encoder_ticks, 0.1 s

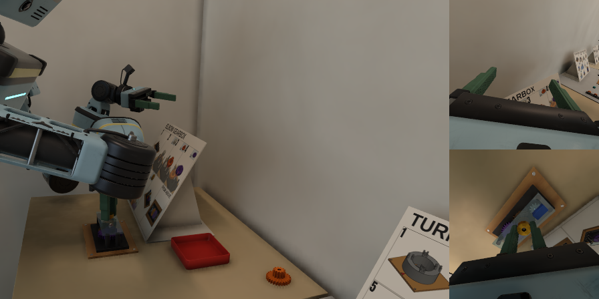R joints 99 6 -90 107 -107 93 127, 356 49 68, 0 0 -100, 45 89 0, 25. L joints 47 18 18 134 59 -75 158, 516 264 348, 84 -53 -6, -54 -82 -18, 110. Torso joints 414. Base. Camera 367 -894 428, 29 94 -19, 96 -28 7
3179,2120,1019,3263,835,3101,3495,25,2587,2255,2253,3576,2717,1192,3850,110,414,0,0,2048

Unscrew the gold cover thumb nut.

3204,2119,996,3265,853,3075,3179,20,2587,2255,2253,3577,2717,1192,3851,110,414,0,0,2048
